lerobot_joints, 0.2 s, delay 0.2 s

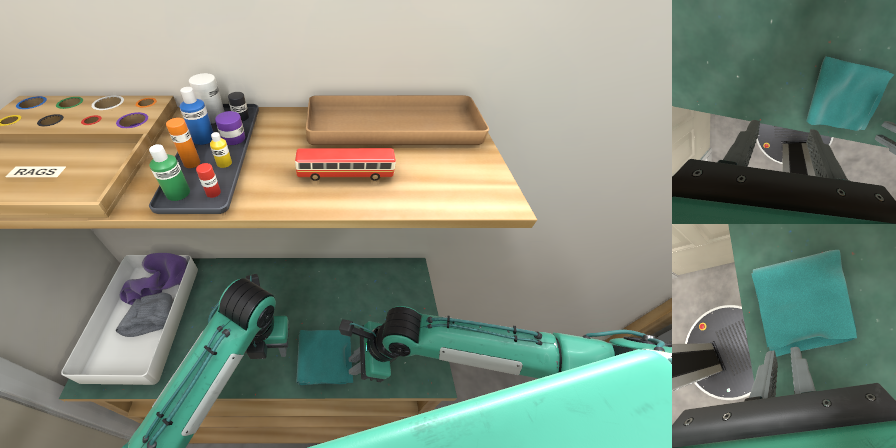R joints 16 44 -63 112 41 -56 -18, 370 -126 897, 9 39 -91, 97 -26 -1, 18. L joints 12 11 -42 109 18 -111 34, 420 62 980, -1 0 -100, -21 -98 0, 59. Torso joints 901. Base. Camera 130 -20 1690, 64 -16 -75, -24 -97 0
{"right_j1.pos": 15.7, "right_j2.pos": 43.9, "right_j3.pos": -63.3, "right_j4.pos": 111.5, "right_j5.pos": 41.2, "right_j6.pos": -56.4, "right_j7.pos": -17.7, "right_grip.pos": 16, "left_j1.pos": 12.4, "left_j2.pos": 11.1, "left_j3.pos": -41.5, "left_j4.pos": 109.1, "left_j5.pos": 17.6, "left_j6.pos": -110.5, "left_j7.pos": 34.2, "left_grip.pos": 54, "t1.pos": 900.9, "forward.pos": 0.0, "left.pos": 0.0, "turn_left.pos": 0.0}

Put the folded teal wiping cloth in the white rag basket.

{"right_j1.pos": 22.4, "right_j2.pos": 47.3, "right_j3.pos": -60.2, "right_j4.pos": 116.1, "right_j5.pos": 46.3, "right_j6.pos": -68.6, "right_j7.pos": -14.0, "right_grip.pos": 25, "left_j1.pos": 12.4, "left_j2.pos": 11.1, "left_j3.pos": -41.5, "left_j4.pos": 109.1, "left_j5.pos": 17.6, "left_j6.pos": -110.5, "left_j7.pos": 34.3, "left_grip.pos": 54, "t1.pos": 900.8, "forward.pos": 0.0, "left.pos": -0.1, "turn_left.pos": 0.0}
